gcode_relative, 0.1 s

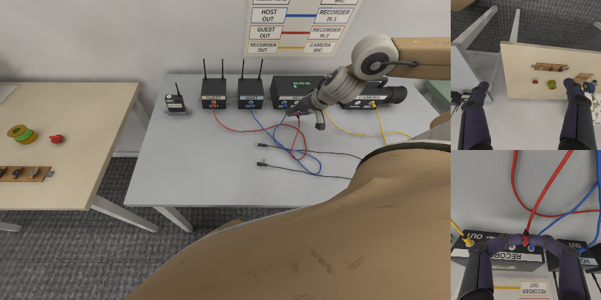R 349 -492 53, 43 -17 -89, 38 92 1, 5, tips 0 -11 130, 0 10 131. L 410 420 199, 47 -17 -87, 35 94 0, 126, tips 0 75 146, 0 -74 147. Base. Head -29 57. Camera 79 -34 524, 47 -27 -84, -49 -87 0

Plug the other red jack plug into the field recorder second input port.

T1 G91 G1 X1.9 Y-7.9 Z-4.8 A0.2 B0.0 C-1.7 S0.0
T1 M100 (thumb) 0.0 1.0 -0.9
T1 M100 (index) 0.0 -2.6 -2.4
T2 G91 G1 X0.3 Y-0.1 Z-0.1
